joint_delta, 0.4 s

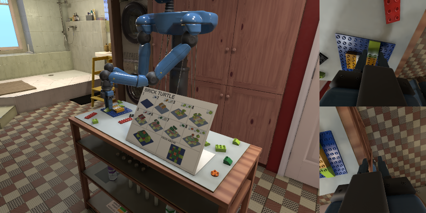R joints 17 -2 126 0 -112 -12, 423 -321 66, 21 -6 -98, -9 -100 4, 30. L joints -40 39 64 1 -103 35, 516 -150 46, -2 0 -100, -9 -100 0, 34. Torso joints 654. Base. Camera 1271 968 554, -71 -60 -36, -65 76 0

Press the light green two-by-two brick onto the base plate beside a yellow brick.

R472515483494498571500 L517458610499437484496 B500500500
